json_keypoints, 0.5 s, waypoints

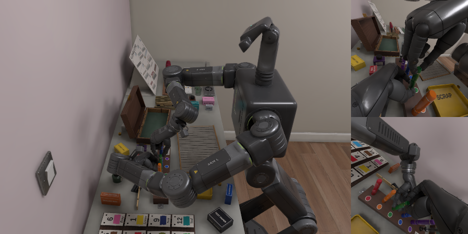R 381 43 149, 0 1 -100, 99 11 0, 2, tips 13 35 124, 18 58 125, 7 45 72, -10 40 64, -21 40 58. L 384 44 71, -74 -1 -67, -2 100 0, 3, tips 16 -34 124, 16 -59 125, 7 -45 63, -10 -43 56, -22 -42 51. Base. Camera 310 999 980, 1 -83 -56, -100 -2 2
{"right": {"points": [381.1, 42.5, 268.7, 370.4, 42.1, 148.7, 392.2, 44.4, 148.7], "thumb": [12.8, 34.6, 124.3], "index": [17.7, 58.4, 125.5], "middle": [6.9, 44.7, 71.6], "ring": [-9.6, 40.4, 64.3], "little": [-21.4, 39.8, 58.2]}, "left": {"points": [473.6, 44.8, 151.2, 384.3, 55.2, 70.9, 384.6, 32.2, 70.8], "thumb": [15.5, -33.8, 123.9], "index": [16.1, -59.0, 125.3], "middle": [6.9, -44.7, 62.7], "ring": [-10.3, -43.1, 56.0], "little": [-22.1, -42.2, 50.6]}, "base": [0.0, 0.0, 0.000]}

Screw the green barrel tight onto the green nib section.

{"right": {"points": [381.4, 43.2, 268.3, 366.0, 41.7, 148.3, 396.0, 45.2, 148.2], "thumb": [13.7, 29.3, 124.2], "index": [15.3, 64.3, 125.1], "middle": [6.9, 44.7, 70.8], "ring": [-9.7, 40.4, 63.3], "little": [-21.2, 39.8, 58.3]}, "left": {"points": [474.1, 45.5, 151.2, 384.4, 53.7, 71.3, 384.7, 33.7, 71.4], "thumb": [17.3, -44.8, 120.2], "index": [17.6, -49.6, 121.7], "middle": [6.8, -44.2, 62.9], "ring": [-10.7, -42.5, 55.9], "little": [-21.2, -40.6, 52.0]}}
